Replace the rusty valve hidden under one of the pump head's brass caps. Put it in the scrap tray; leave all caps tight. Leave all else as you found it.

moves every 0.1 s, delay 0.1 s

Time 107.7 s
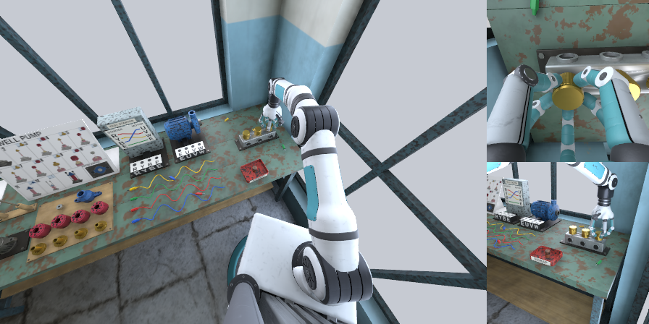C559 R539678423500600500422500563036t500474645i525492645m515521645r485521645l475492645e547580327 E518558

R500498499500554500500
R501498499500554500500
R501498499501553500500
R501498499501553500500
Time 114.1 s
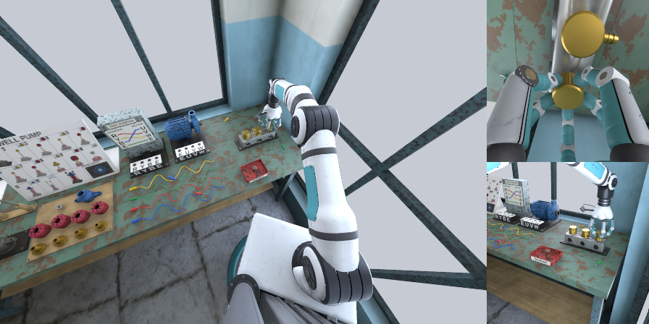C559 R539678423500600500544500590036t500474645i525492645m515521645r485521645l475492645e547580327 E518558

R501497499500554500500
R501497499501555500500
R500497499501555500500
R500497499500554500500
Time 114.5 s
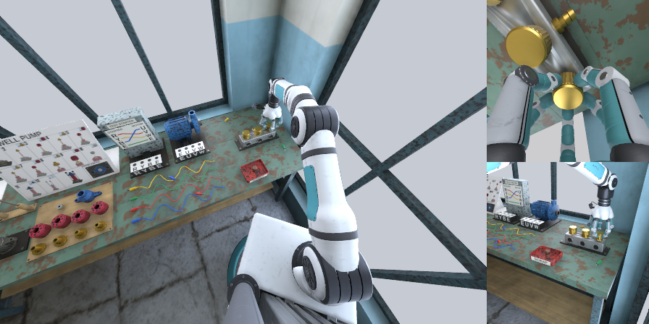C559 R539679423500600500595500531036t500474645i525492645m515521645r485521645l475492645e547580327 E518558

R501497499500554500500
R501497499500555500500
R501497499500553500500
R501497499501546500500
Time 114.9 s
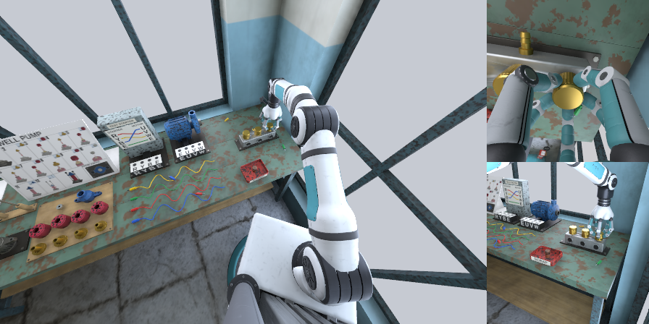C559 R539679423500600500588500453036t500474645i525492645m515521645r485521645l475492645e547580327 E518558

R501497499501536500500t500522487i471510481m481475480r519474480l529507481
R501497499500521500500t500508496i489504495m493490495r507490495l511503495
R501497499500508500500t500499500i500500501m500500501r500500501l500500501
Ri501500500m500501500r500501500l499500500
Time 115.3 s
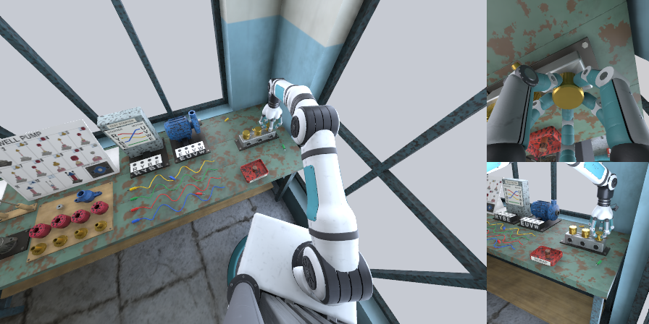C559 R539679423500600500552500415036t500474645i525492645m516521646r484521646l475492645e547580327 E518558

R501497499500497500500m500500499r500500499
R500498499500485500500t500500499i500500499m500500499r500500499
R500499498500472500500t500498499i502499499m502501499r499501499l499499499
R501499498500459500500t500494500i505498500m504504500r498504499l496498499
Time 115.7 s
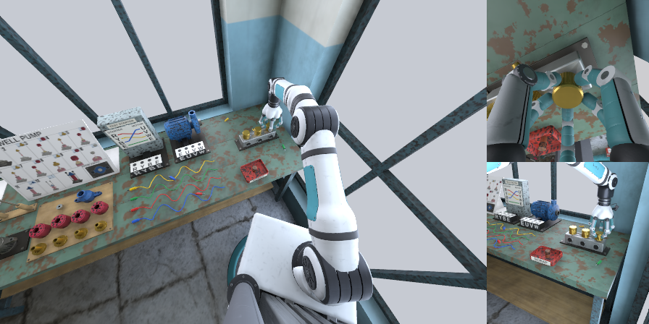C559 R539678423500600500558500419041t500472645i527491646m517523646r482523646l473492646e547580327 E518558

R501499498500450500500t500493501i506498501m504505500r497505500l494498500
R501499499500446500500t500496502m503504501l495498501
R500499499500446500500t500498501m501502501
R500499498500446500500
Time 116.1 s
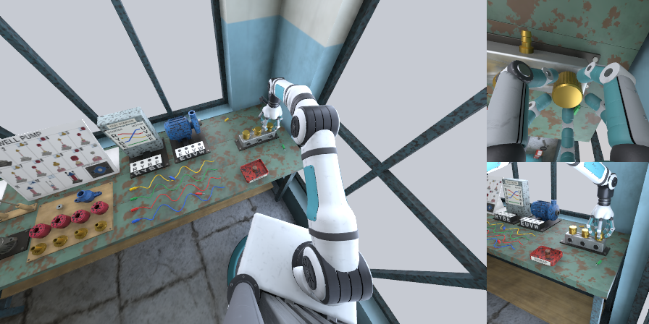C559 R539678423500600500597500474052t500466646i532489646m520528646r480527646l468490645e547580327 E518558

R500499498500446500500
R501499499500446500500r500500501
R501499499500446500500
R501499499500445500500
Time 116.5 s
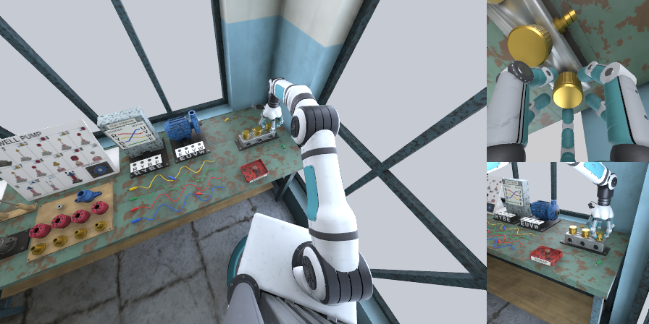C559 R539678423500600500586499552054t500465646i533489646m521528647r479528646l467489646e547580327 E518558

R500498499500445500500
R500498499500446500500
R501499498500446500500
R501499498500446500500
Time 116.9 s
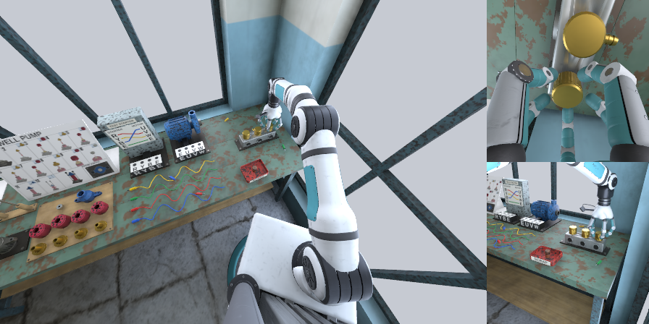C559 R539678423500600500522500598054t500465646i533489646m521528647r479528647l467489646e547580327 E518558

R501499499500446500500
R500498499500446500500
R500499499500446500500
R500498499500446500500
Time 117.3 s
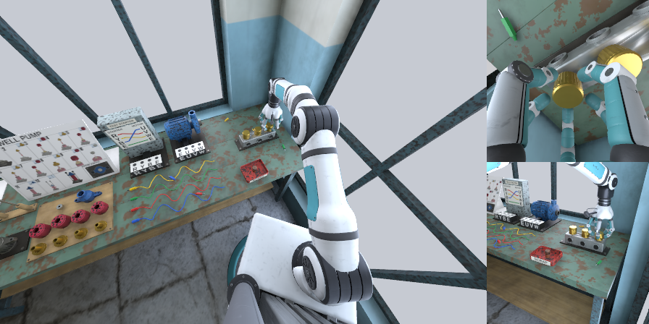C559 R539678423500600500445500584054t500465646i533489646m521528647r479528647l467489646e547580327 E518558

R501499498500445500500
R501499498500445500500
R501499499500447500500t500501501i499500501m499498500r502498500l500500501
R500498499501455500500t500504501i496501501m497496500r503495500l504501501
